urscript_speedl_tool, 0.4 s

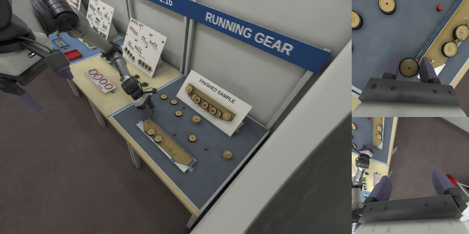R -268 262 295, 6 100 3, -26 4 -97, 94. L -111 733 675, 55 82 -19, -32 0 -95, 47. Base. Camera 799, 4 76 65, 100 -5 0

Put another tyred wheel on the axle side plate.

speedl(in_tool([0.000, 0.000, 0.000, 0.00, 0.00, 0.00]), a=5) # right
rq_move(0) # right
speedl(in_tool([0.165, 0.155, 0.036, -0.19, 0.00, 0.26]), a=5) # left
rq_move(162) # left
set_base([0.000, 0.000, 0.000])
